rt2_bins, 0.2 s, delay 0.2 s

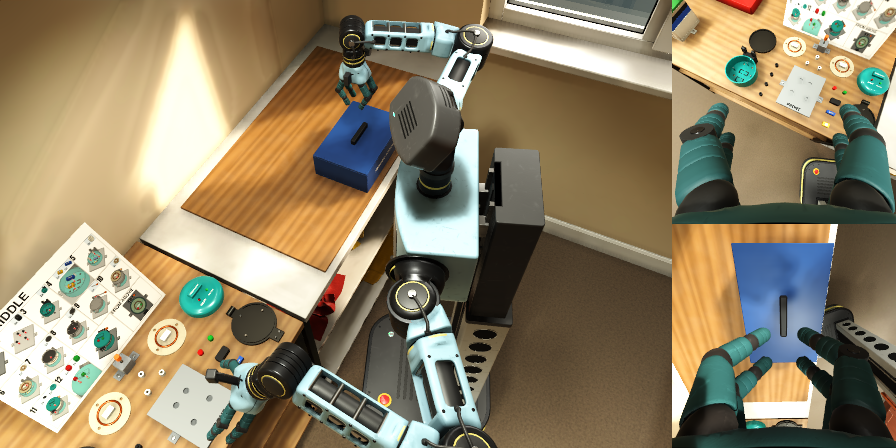R 274 -486 246, -2 -1 -100, -94 34 2, 27, tips 19 -22 131, 19 22 131, -19 22 131, -19 -22 131. L 402 417 312, 61 5 -79, 9 -100 0, 112, tips 19 66 131, 19 -66 131, -19 -66 131, -19 66 131. Base. Camera 82 680 1316, 14 -56 -82, -99 -15 -7

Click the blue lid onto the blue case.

1 128 128 128 128 128 128 193 128 128 128 128 128 128 128 128 128 128 128 128 128 128 128 128 128 128 0 128 128 128 128 128 128 128 128 128 128 128 128 128 128 128
